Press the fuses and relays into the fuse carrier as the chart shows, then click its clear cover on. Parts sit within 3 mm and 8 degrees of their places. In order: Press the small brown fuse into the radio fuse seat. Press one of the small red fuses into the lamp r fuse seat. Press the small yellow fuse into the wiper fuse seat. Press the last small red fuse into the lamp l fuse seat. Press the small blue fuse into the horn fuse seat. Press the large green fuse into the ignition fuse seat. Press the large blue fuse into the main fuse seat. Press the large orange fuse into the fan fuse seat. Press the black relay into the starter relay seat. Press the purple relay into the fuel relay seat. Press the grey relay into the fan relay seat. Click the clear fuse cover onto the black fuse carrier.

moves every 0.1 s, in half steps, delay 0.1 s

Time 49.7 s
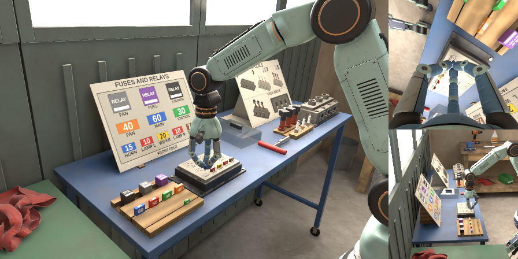C522 R512606442504600497428505569001t500488646i506504644m494504645e571500400

R501516503498504499500
R501518503
R500514500t500520487i491484490m511484489
R498510499
R500510500
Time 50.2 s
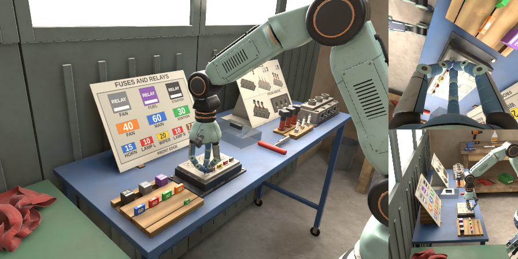C522 R512609442504600496429506570001t500488646i506504644m494504645e569502402

R500514500
R503516499i492484491m510484490
R501514498
hold
hold
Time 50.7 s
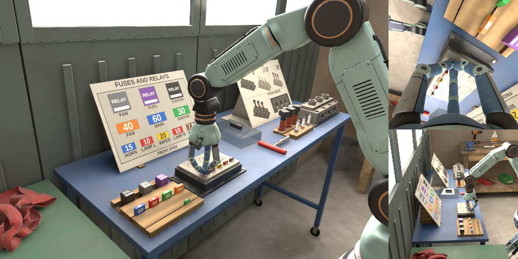C522 R512610443504600496429506570001t500489645i506504644m495504645e568502402

Rm509483490
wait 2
R503516499t500525484i487482487m514481485
R503518499t500526483i486481486m515480484
R502520497
R502522497t500523486i476486480m524485478
hold
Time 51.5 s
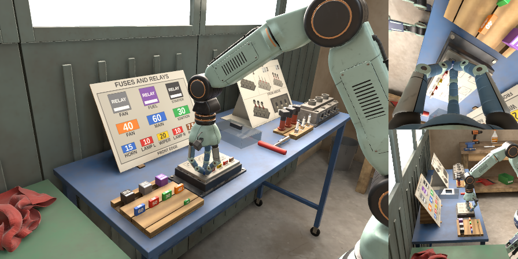C522 R512611443504600496429505570001t500489645i506504644m495504644e568502402

hold
Rm524484479
hold
hold
R500502500
R500494500
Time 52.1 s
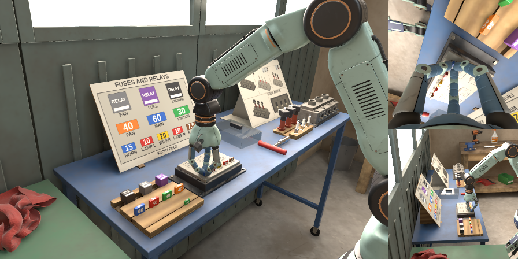C522 R512612442504600496429506570001t500490645i505505644m495505644e568502402

R500494500
R500494500
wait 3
R500498500
Rt500517490i482488486m519487485
Rt500506497i493496496m507495496
R500500500t500499500i501500500m499500500
Rt500497500i503502500m497502500
